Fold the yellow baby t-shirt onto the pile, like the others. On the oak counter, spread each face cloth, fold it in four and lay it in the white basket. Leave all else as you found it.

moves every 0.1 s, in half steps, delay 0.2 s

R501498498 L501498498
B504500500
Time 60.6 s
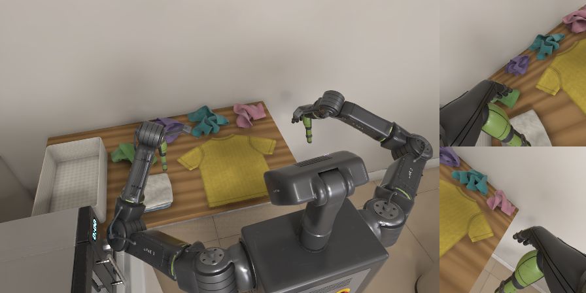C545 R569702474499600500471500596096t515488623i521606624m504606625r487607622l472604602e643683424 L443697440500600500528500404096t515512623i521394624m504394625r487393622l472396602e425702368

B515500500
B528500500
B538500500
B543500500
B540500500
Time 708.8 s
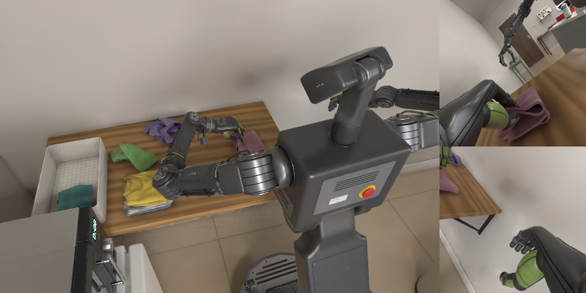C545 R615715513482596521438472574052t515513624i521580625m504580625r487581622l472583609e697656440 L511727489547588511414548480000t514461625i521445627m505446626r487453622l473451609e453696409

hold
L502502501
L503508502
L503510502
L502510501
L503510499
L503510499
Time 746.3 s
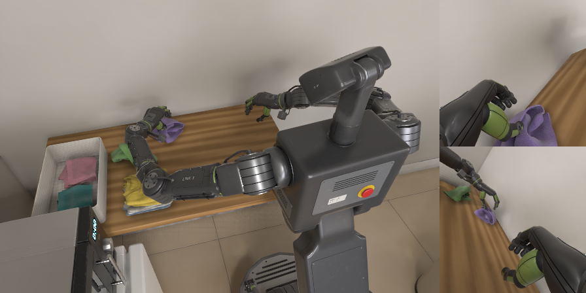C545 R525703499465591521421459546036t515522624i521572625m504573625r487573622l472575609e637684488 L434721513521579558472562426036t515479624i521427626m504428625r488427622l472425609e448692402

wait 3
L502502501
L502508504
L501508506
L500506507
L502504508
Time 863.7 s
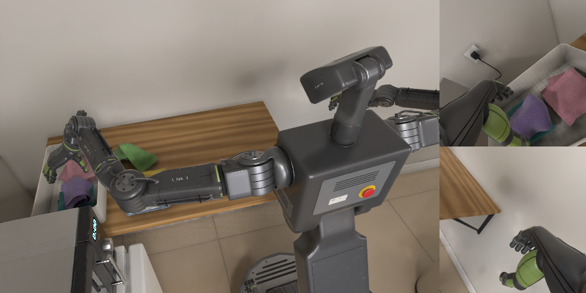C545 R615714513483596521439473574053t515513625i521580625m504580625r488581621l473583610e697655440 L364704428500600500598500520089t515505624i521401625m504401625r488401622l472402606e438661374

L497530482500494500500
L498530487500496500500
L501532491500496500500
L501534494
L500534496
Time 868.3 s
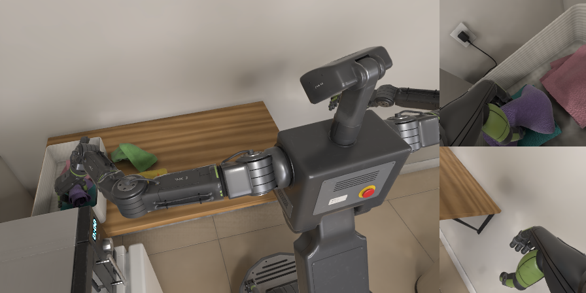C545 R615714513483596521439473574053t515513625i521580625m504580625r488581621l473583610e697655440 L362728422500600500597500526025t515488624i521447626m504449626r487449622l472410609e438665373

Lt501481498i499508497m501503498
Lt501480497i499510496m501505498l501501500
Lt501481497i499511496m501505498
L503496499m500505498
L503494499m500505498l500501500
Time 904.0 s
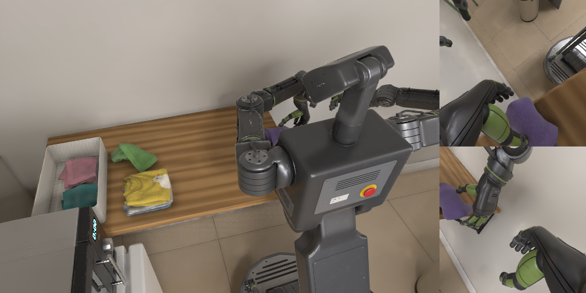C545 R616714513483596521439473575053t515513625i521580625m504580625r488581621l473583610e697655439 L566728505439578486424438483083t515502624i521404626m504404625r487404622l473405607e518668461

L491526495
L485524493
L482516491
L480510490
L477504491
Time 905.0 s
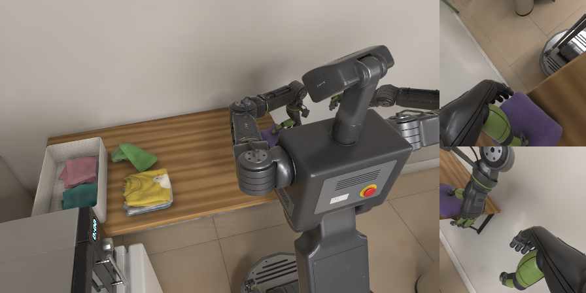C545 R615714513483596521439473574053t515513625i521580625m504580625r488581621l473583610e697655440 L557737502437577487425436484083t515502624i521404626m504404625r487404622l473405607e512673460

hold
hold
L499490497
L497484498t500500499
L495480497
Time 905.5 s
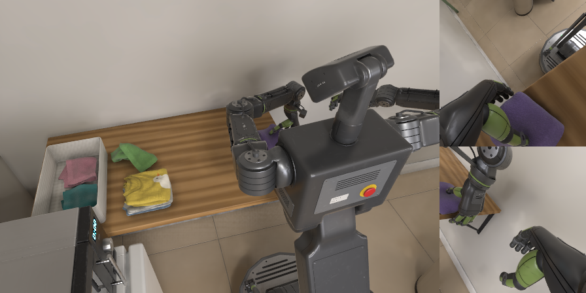C545 R615714513483596521439473574053t515513625i521580625m504580625r488581621l473583610e697655439 L556737502437577487425436484083t515502625i521404626m504404625r487404622l473405607e509673460

L497480498
L497482498
L498482496
L496482495
L494482494
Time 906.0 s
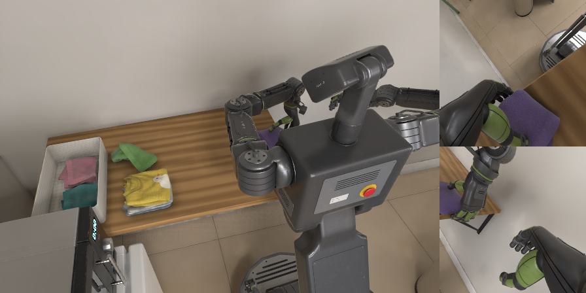C545 R615714513483596521439473574053t515513625i521580625m504580625r488581621l473583610e697655440 L555732502437577487425436484083t515502624i521404626m504404625r487404622l473405607e508671460

L493482496
L495482497
L495488497
hold
hold
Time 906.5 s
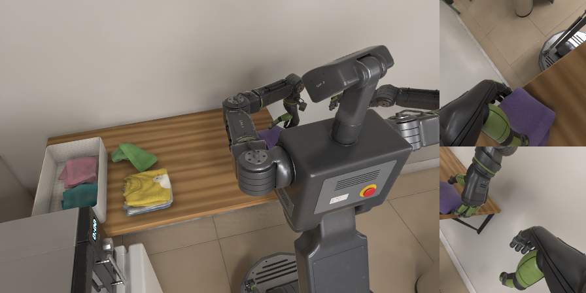C545 R615714513483596521439473574053t515513625i521580625m504580625r488581621l473583610e697655440 L554728501437577487425436484083t515502624i521404626m504404625r487404622l473405607e506669461

L499498497
Lt500493500i500504500m500505500r500505500l500505502
L501500498501502503500
L504502498500500504500t500494500i500504500m500505500r500505500l500505502
L506502499500500504500t500494500i500504500m500505500r500505500l500505501
L506502499500500504500t500494500i500504500m500505500r500505500
L504504498500500504500t500494500i500504500m500505500r500505500l500503500
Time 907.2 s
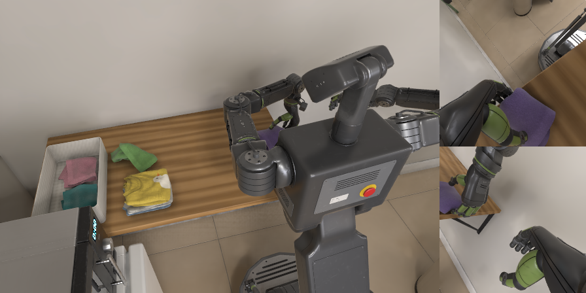C545 R615714513483596521439473574053t515513625i521580625m504580625r488581621l473583610e697655439 L554728501436575487426434485073t515496624i521408626m504409625r487409622l473410609e508668461

L504504498500500504500t500495500i500504500m500505500r500505500l500503500
L504502498500500504500t500495500i500504500m500505500r500505500l500503500
L504502498500500504500t500496500i500504500m500505500r500505500l500503500
L503502499500500504500t500496500i500504500m500505500r500505500l500503500
L506502499500500504500t500496500i500504500m500505500r500505500l500503500
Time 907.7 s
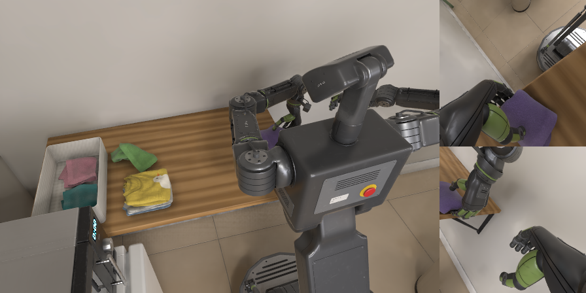C545 R615714513483596521439473574053t515513625i521580625m504580625r488581621l473583610e697655439 L556729501432572486429431485057t515488624i521414626m504417625r487417622l473417610e512669461

L506504499500500504500i500505500m500505500r500505500l500503500
L504504498t500497500i500505500m500505500r500505500l500503500
L502502497499500502500t500497500i500505500m500505500r500505500l500503500
L501502498t500497500i501505500m500505500r500505500l500503500
L503502499t500497500i501505500m500505500r500505500l500503500
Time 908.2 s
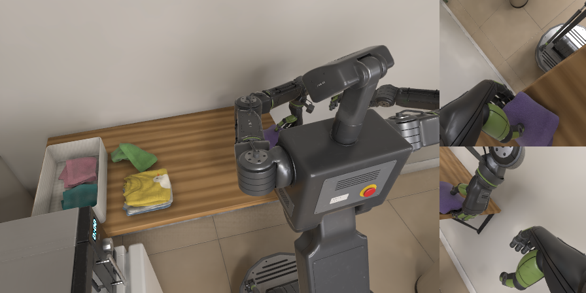C545 R615714513483596521439473574053t515513625i521580625m504580625r488581621l473583610e697655440 L557731502430570486432428486045t515482624i520421626m504424625r487425622l473422610e516669461

L503502499t500497500i500506500m499505500r500505500l500503500
L502504497t500496500i500506500m499505500r500505500l500503500
L502504497t500500501i500506500m500505500r500505500l500504500
L502502497t500502500i500506500m500505500r500505500
L503502499i500506500m500506500r500505500l500504500
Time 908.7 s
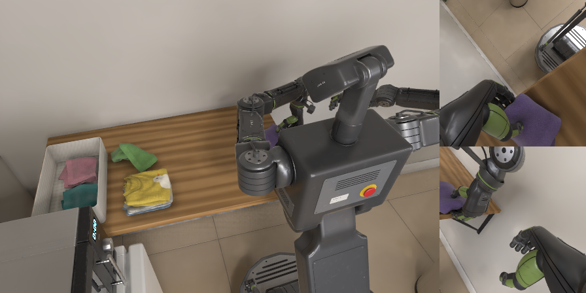C545 R615714513483596521439473574053t515513625i521580625m504580625r488581621l473583610e697655440 L558732502429569485432428486034t515479624i521428626m504431625r487432622l473426610e518670461

L503502499i500506500m500506500r500505500l500505500
L502502497i500507500m500506500r500505500l500505500
L502502497i500507499m500506499r500505500l500506500
L504500498i500507499m500506499r500505500l500506500
L504500498i500507500m500506500r500505500l500506500
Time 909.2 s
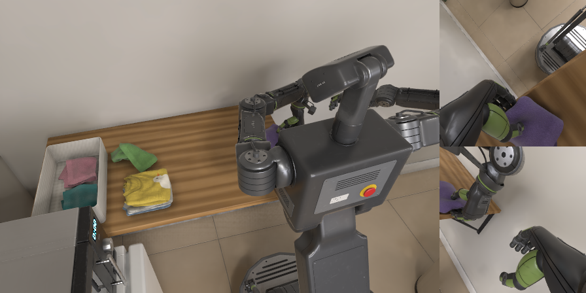C545 R615714513483596521439473574053t515513625i521580625m504580625r488581621l473583610e697655440 L559733502429569485432428486027t515481624i521438626m504441626r487441622l472433610e520671461

L504500498m500505500r500505500l500506500
L501500498i500507499m500505500r500506500l500506499
Li500508498m500506499r500506500l500506499
Ll500506500
L498496496t500489499i499503499m500501499l500506500
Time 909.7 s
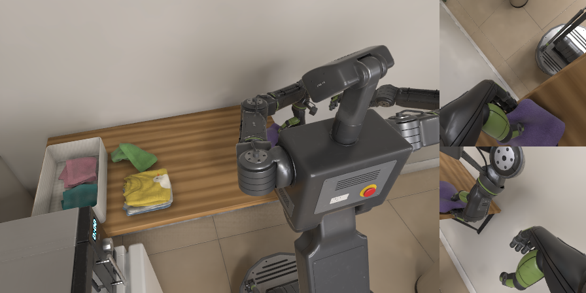C545 R615714513483596521439473574053t515513625i521580625m504580625r488581621l473583610e697655440 L561734502429569485432428486020t515482624i521445626m504448626r487447622l472442610e521671461

Lt501481497i499506497m501502498
Lt502474494i498510496m501505497
Lt502476494i499511495m501507497l501501500
Lt502477494i499512495
Lt502476494i499512495m500508497
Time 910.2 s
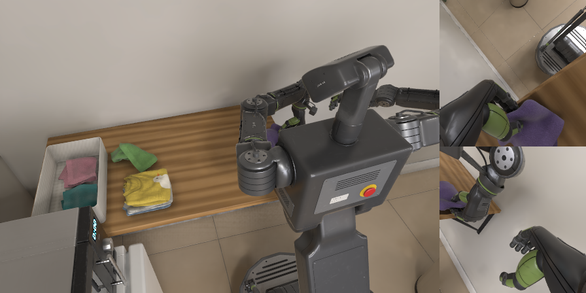C545 R615714513483596521439473574053t515513625i521580625m504580625r488581621l473583610e697655440 L561734502429569485432428486012t515477624i521450625m504451625r487452622l472450609e521671461

Li498512495
Lt502476494
Lt502475493
hold
L497494498501500498500
L488472497503500488500t502474493
L476450497505500477500
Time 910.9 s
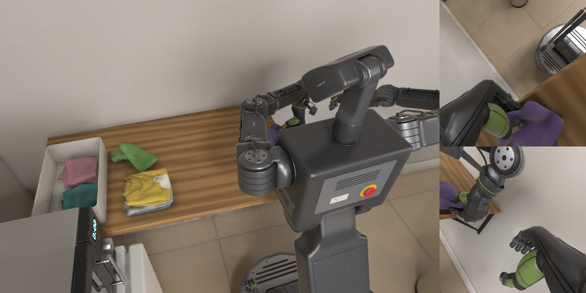C545 R615714513483596521439473574053t515513625i521580625m504580625r488581621l473583610e697655440 L561734502429569485432428486008t515475625i524452625m502452626r487452622l473451609e521671461

L470444496507496474500e418476499
L470446496508492475500
L473448495508488475500
L473450495507486474500
L473452495506486475500
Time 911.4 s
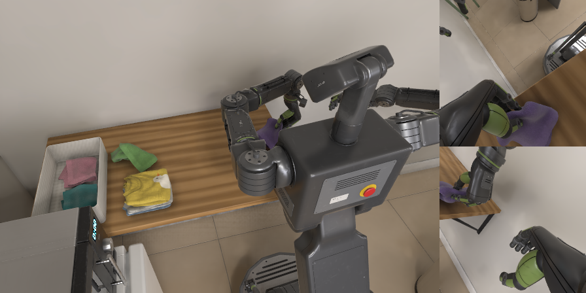C545 R615714513483596521439473574053t515513625i521580625m504580625r488581621l473583610e697655440 L555723502444582488421442480007t516474625i524451625m502451626r487452622l473451609e503666460

L471456494507486476500
L471462494508486475500
L469466493507486476500m503508496
L471470494509482482500
L474474493507476488500
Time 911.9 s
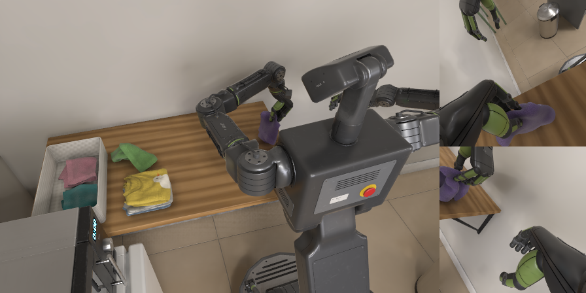C545 R615714513483596521439473574053t515513625i521580625m504580625r488581621l473583610e697655439 L549712502467594488413465466007t515473625i524450625m502451626r487452622l473451609e484666455

L474478493505474491500
L471478494507472493500e463492477
L469480493507472493500e464492475
L470480491507472493500e467494477
L472482492507472493500
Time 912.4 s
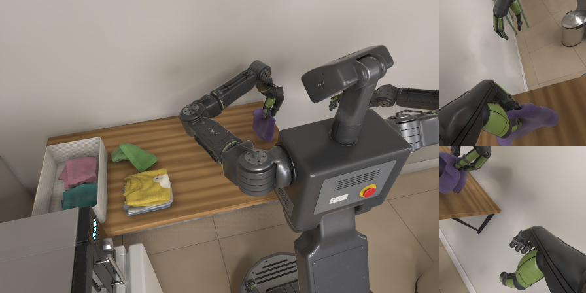C545 R615714513483596521439473574053t515513625i521580625m504580625r488581621l473583610e697655439 L542705501481598489419478445007t514472625i525450626m504450627r487452622l473451609e472666448

L472482492507472493500
L472482492507474493500
L469486493507474493500
L469488493507472493500
L470488491509472494500
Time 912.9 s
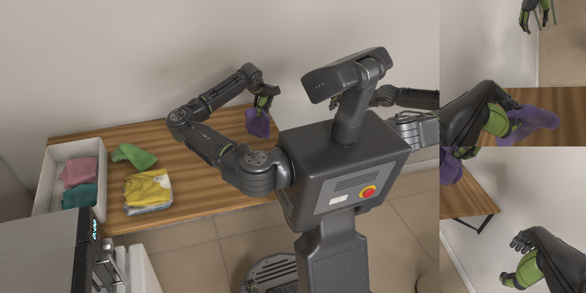C545 R615714513483596521439473574053t515513625i521580625m504580625r488581621l473583610e697655439 L535701499490599492435488425007t513472625i525450626m504449627r487451622l473451609e463665441

L471488489508472495500
L473490490505472496500
L472492492504472498500
L472492492503470499500
L473492490500470500500
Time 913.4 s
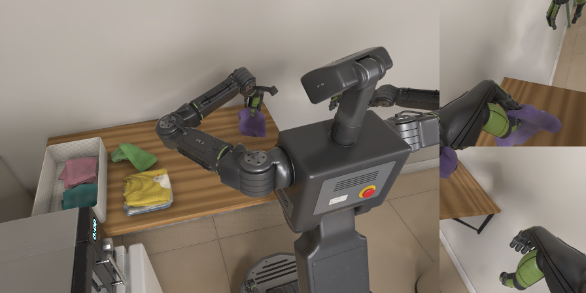C545 R615714513483596521439473574053t515513625i521580625m504580625r488581621l473583610e697655439 L527698498498600497457496410007t512472625i525451625m504449628r487451623l473451609e456666434

L473490490500470500500
L473490490502470501500
L472492492502472501500t505476493
L472492492502472501500
L473492490502470501500
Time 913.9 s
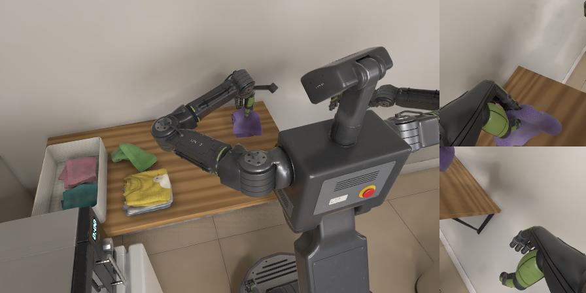C545 R615714513483596521439473574053t515513625i521580625m504580625r488581621l473583610e697655439 L520696496499600498485498401007t511472625i524451625m504449628r487451623l473451609e454664431

L473494490502470501500e496490495
L473494490500470500500e496490495
L473494490500470500500e498494496
L473496490502472501500e498496499
L473494490502472501500
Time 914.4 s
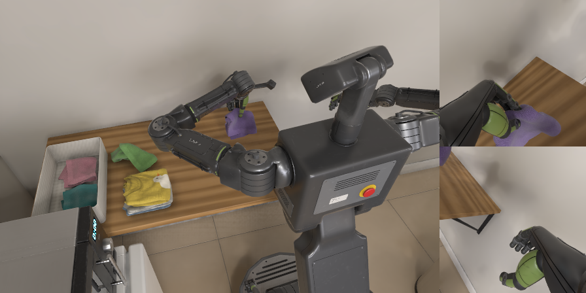C545 R615714513483596521439473574053t515513625i521580625m504580625r488581621l473583610e697655439 L513695495499600499510499400007t510472624i524452625m504449628r487451623l473451609e452662429

L474494489503470499500
L475494492503470499500
L475500492500472500500
L484500495500484500500
L495498497
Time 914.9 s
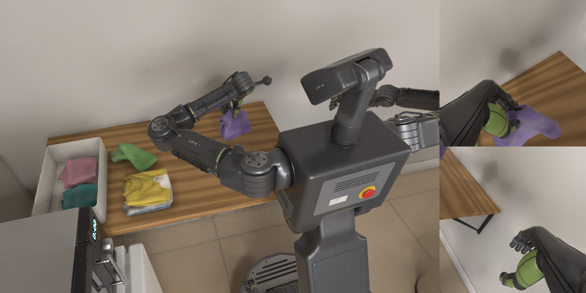C545 R615714513483596521439473574053t515513625i521580625m504580625r488581621l473583610e697656439 L506694492500600500540500408007t509472624i524452625m504449628r487451623l473451609e452662428

hold
hold
hold
hold
hold
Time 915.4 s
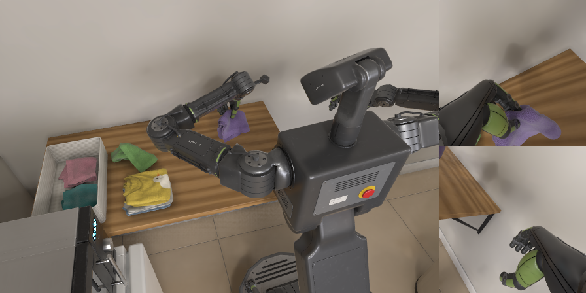C545 R615714513483596521439473574053t515513625i521580625m504580625r488581621l473583610e697656439 L504694492500600500546500411007t509472624i524452625m504449628r487451623l473451609e452662428

R499500497 L498502496
hold
hold
hold
hold
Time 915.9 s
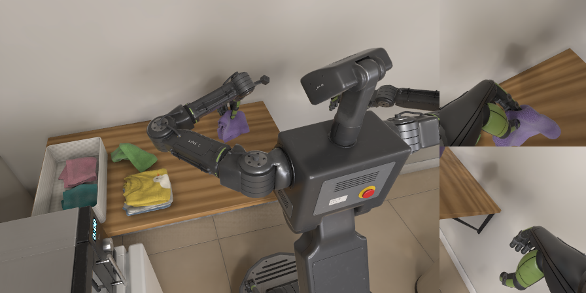C545 R615715513483596521439473574053t515513625i521580625m504580625r488581621l473583610e697656439 L504695492500600500546500411007t509472624i524452625m504449628r487451623l473451609e452662428

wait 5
L470494488500490500500
L441488478500482500500
R498498496 L431486472500480500500
L431488472500480500500
L431490474500480500500
L433488475500480500500
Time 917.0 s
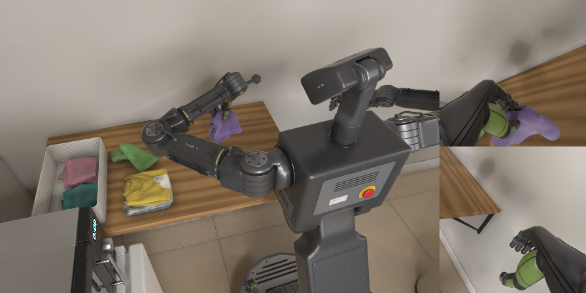C545 R615715513483596521439473574053t515513625i521580625m504580625r488581621l473583610e697656439 L494693489499600500555500416007t509472624i524452625m504449628r487451623l473451609e447662422

L432488473500480500500
L432490473500480500500e483490455
L432490473500480500500e483488452
L432490473500480500500
L432492473499480502500
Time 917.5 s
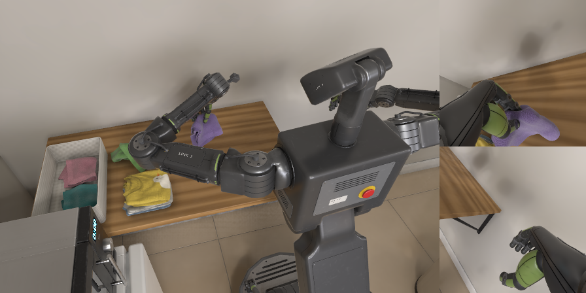C545 R615715513483596521439473574053t515513625i521580625m504580625r488581621l473583610e697656439 L475690482500600500570500428007t508472624i524453625m504449628r487450623l473451609e441661408

L432490473499480502500
L434490474500478500500
L434490474502478501500
L432490473502480501500
L433490471500480500500
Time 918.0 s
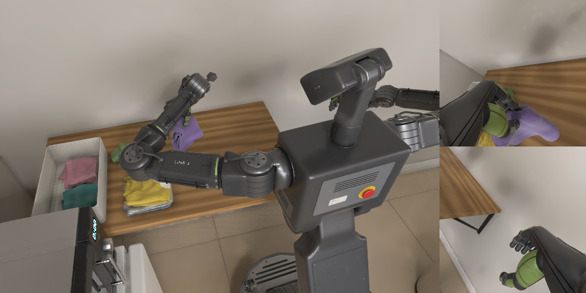C545 R615715513483596521439473574053t515513625i521580625m504580625r488581621l473583610e697656439 L456688475500600500582500443006t508472624i524453625m504449628r487450623l473451609e438659396

L435492472500480500500
L435492472499480502500
L433494471499478502500
L433494471500478500500
L435496472502482501500
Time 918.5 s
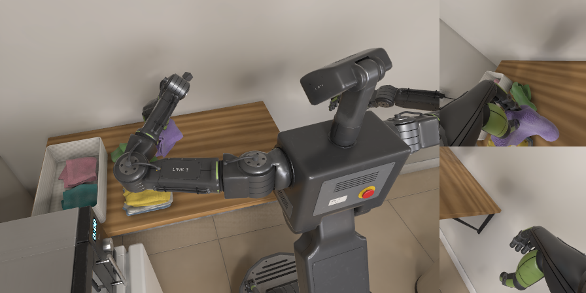C545 R615715513483596521439473574053t515513625i521580625m504580625r488581621l473583610e697656439 L438686468500600500592500460006t508472624i524453625m504449628r487450623l473451609e437659387

L436498470502482501500
L435498467500484500500
L435496467500484500500
L435496467500484500500
L435498467499486502500
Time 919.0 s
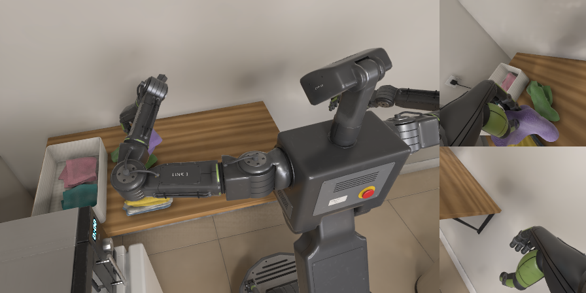C545 R615715513483596521439473574053t515513625i521580625m504580625r488581621l473583610e697656439 L419686460500600500597500477006t508472624i524453625m504449628r487450623l473451609e437658380

L437498466501486503500
L438496464502484501500
L438496464500484500500
L438496464500484500500
R501498498 L440496463502484501500
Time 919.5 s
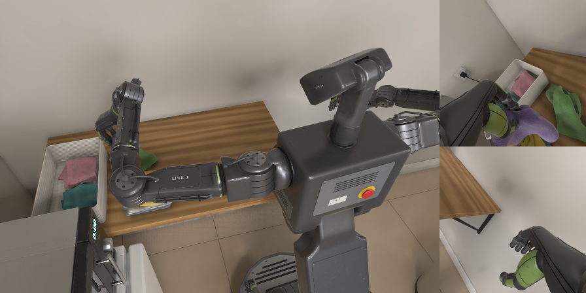C545 R615715513483596521439473574053t515513625i521580625m504580625r488581621l473583610e697656439 L401686451500600500600500491006t507472624i524453624m504449628r487450623l473451609e437658375

L440498463501486503500
L441498462499486502500
L441496462500484500500
Re500502500 L443496463501484503500e500492504
L443498463501486503500
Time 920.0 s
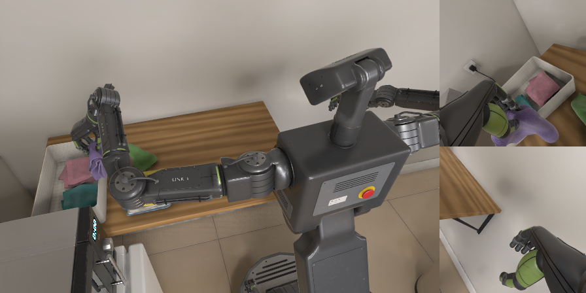C545 R615715513483596521439473574053t515513625i521580625m504580625r488581621l473583610e697656439 L383686442500600500600500505006t507472624i524453624m504449628r487450623l473451609e437658374

L445504459500488504500
L448512459499490506500
L449516457499490506500
L449522457499490506500
L452526456499490506500
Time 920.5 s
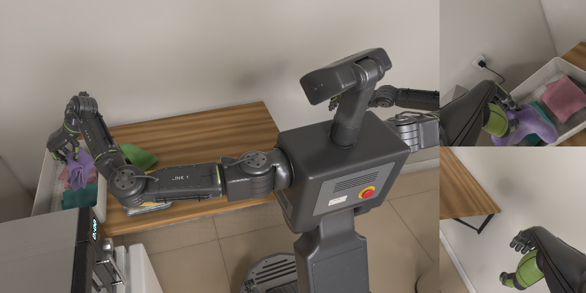C545 R615714513483596521439473574053t515513625i521580625m504580625r488581621l473583610e697656439 L368687433498600500599502517005t507472624i524453624m504449628r487450623l473451609e437657375

L455524458499492506500
L474512474500494504500
L494502491501498503500
hold
hold
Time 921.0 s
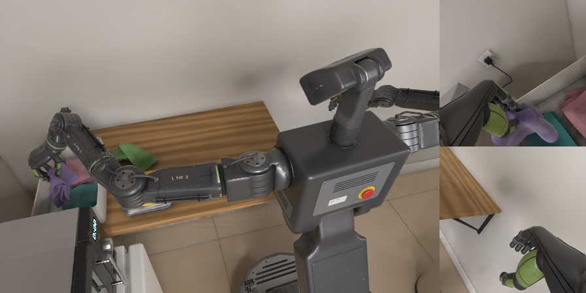C545 R615714513483596521439473574053t515513625i521580625m504580625r488581621l473583609e697656439 L354694421493600498596507525005t507471624i524453624m504449628r487450623l473451609e437658375

hold
hold
L504494498
L506492499
L504492500
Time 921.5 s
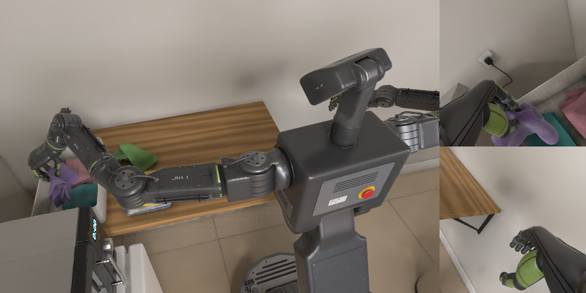C545 R615714513483596521439473574053t515513625i521580625m504580625r488581621l473583610e697656439 L354694421493600498597508525005t507471624i524453624m504449628r487450623l473451609e437658375

hold
hold
hold
hold
hold
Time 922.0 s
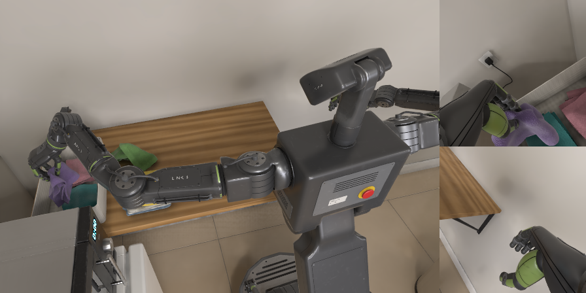C545 R615714513483596521439473574053t515513625i521580625m504580625r488581621l473583609e697656439 L354693421493600498597508525005t507471624i524453624m504449628r487450623l473451609e437658375

hold
hold
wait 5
L510508504501500498500
L515520509
L517524510501502498500
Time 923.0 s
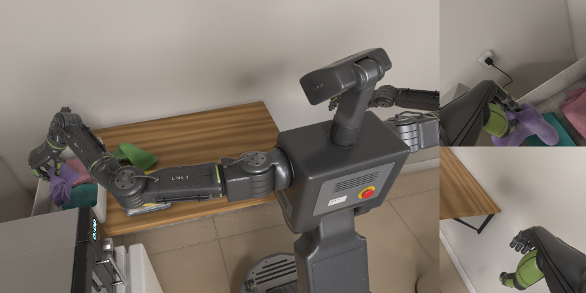C545 R615714513483596521439473574053t515513625i521580625m504580625r488581621l473583610e697656439 L355694421493600498597507525005t507471624i524453624m504449628r487450623l473451609e437658375

L518522509
L522516506
L526512507
L528508508
L531508507
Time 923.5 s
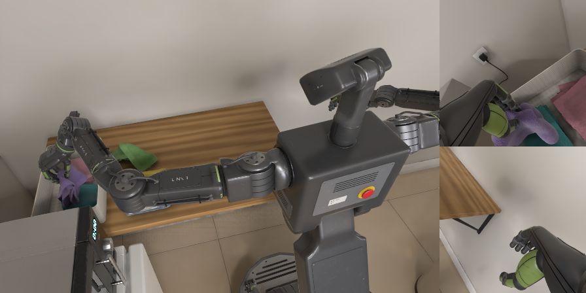C545 R615714513483596521439473574053t515513625i521580625m504580625r488581621l473583610e697656439 L359700424494600499597506524005t507471624i524453624m504449628r487450623l473451609e438659373

L533506508
L533506508
L531506507499500497500
L531508507
L530506509501500498500
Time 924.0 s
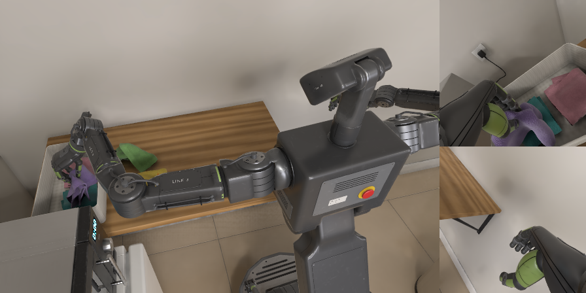C545 R615714513483596521439473574053t515513625i521580625m504580625r488581621l473583609e697656439 L367703427494600499597506524005t507471624i524453624m504449628r487450623l473451609e438659369

L528506508501500498500
L518502504
hold
L501496498501500498500
hold
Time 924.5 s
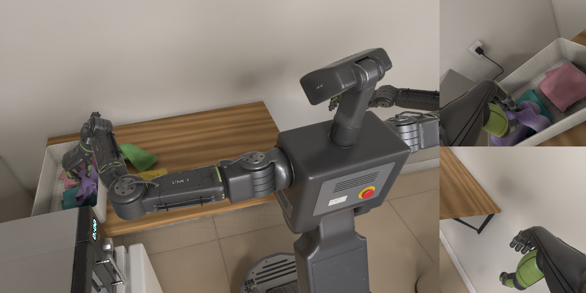C545 R615714513483596521439473574053t515513625i521580625m504580625r488581621l473583610e697656439 L374705429496600499597504524005t507471624i524453624m504449628r487450623l473451609e438659367

hold
L503498499
L501498498
L493502496500500496500
L485504493502500492500
L481506493504500490500
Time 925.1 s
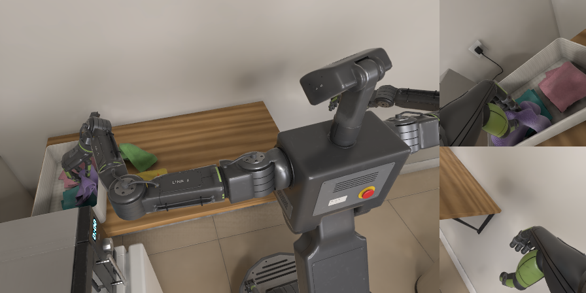C545 R615714513483596521439473574053t515513625i521580625m504580625r488581621l473583610e697656439 L373706429497600499597503524005t507472624i524453624m504449628r487450623l473451609e438659367

L480508495503500488500
L480510495504500490500
L481510493502500492500
L484510492501500494500
L484510492500498496500
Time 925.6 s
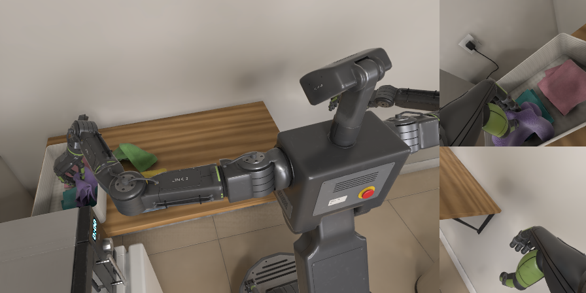C545 R615714513483596521439473574053t515513625i521580625m504580625r488581621l473583610e697656439 L368709427507600502597493523005t507472624i524453624m504449628r487450623l473451609e438660371

L485512493500498496500
L487514494501500494500
L485514493
L484514495501500498500
L487514494
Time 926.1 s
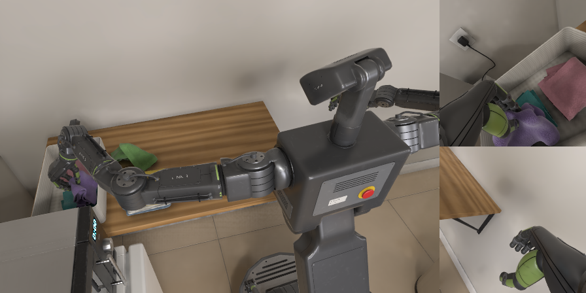C545 R615714513483596521439473574053t515513625i521580625m504580625r488581621l473583610e697656439 L363713426513599503596487523005t507472624i524453624m504449627r487450623l473451609e437661376

L489514495
L487514494
L487514494
L490514496
L491516495
